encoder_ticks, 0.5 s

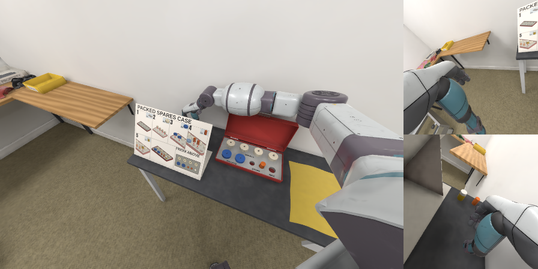R joints 85 48 -84 87 72 -42 5, 797 -211 871, -1 0 -100, 81 59 -1, 41, tips 21 27 153, 30 88 155, 6 88 155. L joints -7 53 53 131 69 -91 9, 421 550 1114, 0 0 -100, -100 0 0, 119, tips 21 13 152, 30 -130 154, 6 -130 154. Torso joints 516. Base. Head -22 48. Camera 163 -30 1487, 62 -25 -74, -38 -93 0
3009,2594,1098,3036,2871,1572,2105,41,21,27,153,30,88,155,6,88,155,1965,2646,2656,3543,2829,1014,2153,119,21,13,152,30,-130,154,6,-130,154,516,0,0,2048,1797,2594

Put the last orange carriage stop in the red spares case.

3034,2454,1098,2880,2837,1563,2147,41,21,27,153,30,88,155,6,88,155,1965,2645,2656,3543,2830,1015,2151,119,21,13,152,30,-130,154,6,-130,154,516,0,0,2048,1798,2594
